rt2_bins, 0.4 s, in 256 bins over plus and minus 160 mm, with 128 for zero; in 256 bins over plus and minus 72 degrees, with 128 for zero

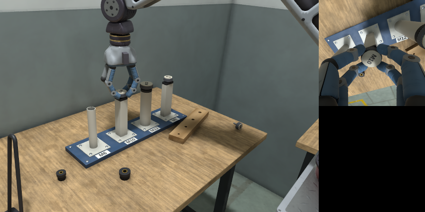R 916 216 935, -1 -1 -100, -34 -94 1, 19, tips 19 -18 146, 18 17 146, -18 16 146, -18 -16 146. Base. Camera 318 695 1261, 60 -67 -44, -72 -69 6

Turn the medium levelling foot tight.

0 129 129 129 128 128 127 205 128 122 129 128 135 130 128 137 130 128 121 130 128 128 128
